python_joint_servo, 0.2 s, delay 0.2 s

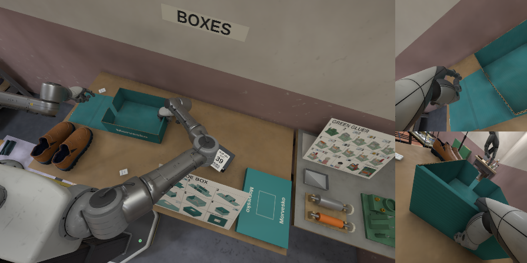R joints 57 49 -71 84 107 -52 -60, 626 -199 51, 0 0 -100, -3 100 0, 5, tips 16 36 134, 25 56 136, 7 57 134, -11 57 132. L joints 56 66 -78 133 35 -80 96, 538 214 188, -9 1 -100, -98 -16 8, 0, tips 27 -86 102, 31 -119 131, 5 -44 70, -11 -41 63. Torso joints 785. Base. Camera 97 -447 1062, 46 3 -89, 23 -97 9
right.servo_j([0.990, 0.851, -1.242, 1.461, 1.862, -0.911, -1.055])
right.gripper.move(0.005)
right.move_thumb(0.016, 0.036, 0.134)
right.move_index(0.025, 0.056, 0.136)
right.move_middle(0.007, 0.057, 0.134)
right.move_ring(-0.011, 0.057, 0.132)
left.servo_j([0.982, 1.149, -1.355, 2.328, 0.615, -1.404, 1.684])
left.gripper.move(0.000)
left.move_thumb(0.027, -0.086, 0.102)
left.move_index(0.031, -0.119, 0.131)
left.move_middle(0.005, -0.044, 0.070)
left.move_ring(-0.011, -0.041, 0.063)
torso.move(0.785)
base.move(0.000, 0.000, 0.000)

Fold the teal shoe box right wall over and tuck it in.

right.servo_j([0.993, 0.848, -1.243, 1.473, 1.855, -0.904, -1.040])
right.gripper.move(0.000)
right.move_thumb(0.016, 0.054, 0.129)
right.move_index(0.023, 0.047, 0.132)
right.move_middle(0.006, 0.054, 0.133)
right.move_ring(-0.011, 0.053, 0.130)
left.servo_j([0.946, 1.241, -1.322, 2.306, 0.668, -1.269, 1.605])
left.move_thumb(0.027, -0.085, 0.103)
left.move_middle(0.006, -0.044, 0.069)
